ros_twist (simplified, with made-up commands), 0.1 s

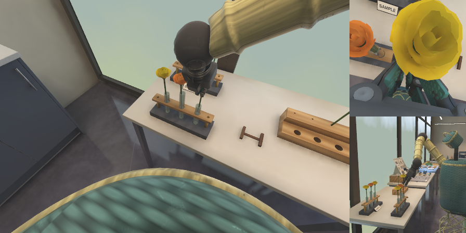R 524 109 250, 50 -2 -86, -8 -100 -2, 5. Camera 119 30 602, 57 25 -79, 41 -91 0

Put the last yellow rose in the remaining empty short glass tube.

twist: {linear: {x: -0.004, y: -0.002, z: -0.153}, angular: {x: 0.00, y: 0.00, z: 0.00}}
gripper: {position: 0.007}
